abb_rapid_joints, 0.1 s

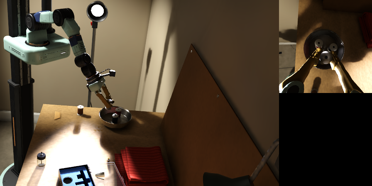R joints 3 60 84 80 19 74, 524 50 996, 52 29 -80, 49 -87 0, 18. Torso joints 879. Camera 1354 -883 1741, -52 71 -48, 76 64 14
MoveAbsJ [2.7,60.4,83.7,80.3,18.9,73.6], vmax, fine, tool0;
g_MoveTo 18.3;
Set_torso [879.0];

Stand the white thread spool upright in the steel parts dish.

MoveAbsJ [2.7,63.0,82.4,83.9,18.7,69.9], vmax, fine, tool0;
g_MoveTo 15.5;
